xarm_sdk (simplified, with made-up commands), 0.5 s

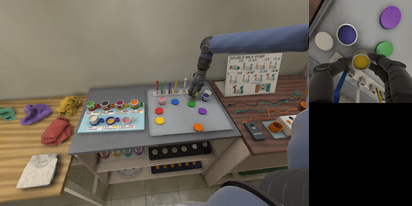R 770 -515 50, 0 0 -100, -47 88 0, 41, tips 0 -32 176, 15 31 178, -15 32 178. Base. Head -15 46. Camera 135 -30 720, 67 -18 -72, -26 -97 0
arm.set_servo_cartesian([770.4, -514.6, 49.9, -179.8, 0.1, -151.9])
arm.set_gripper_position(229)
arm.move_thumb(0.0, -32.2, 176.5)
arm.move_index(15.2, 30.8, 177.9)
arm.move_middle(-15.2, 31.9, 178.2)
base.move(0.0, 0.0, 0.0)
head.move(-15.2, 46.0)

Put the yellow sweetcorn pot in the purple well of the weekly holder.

arm.set_servo_cartesian([766.0, -475.8, 117.2, -179.9, 0.3, -147.6])
arm.set_gripper_position(145)
arm.move_thumb(0.0, -20.8, 173.0)
arm.move_index(15.2, 21.7, 175.7)
arm.move_middle(-15.2, 21.6, 175.6)
